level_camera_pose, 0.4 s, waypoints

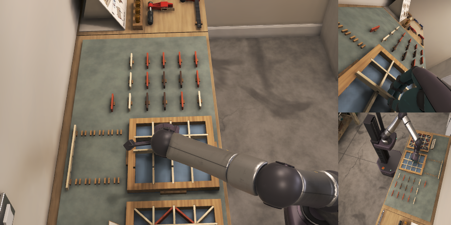R -40 1201 859, 5 100 7, -6 -6 100, 1, tips 15 39 124, 23 55 125, 7 55 125, -11 43 56, -22 42 51. Base. Camera 1254, -1 77 64, 100 2 0
R490800465505600507494494600001t500500500i500500500m500500500r500500500l500500500 B500500500

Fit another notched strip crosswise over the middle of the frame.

R489801465502600506494494600000t501515494i498492497m499492496l501499501
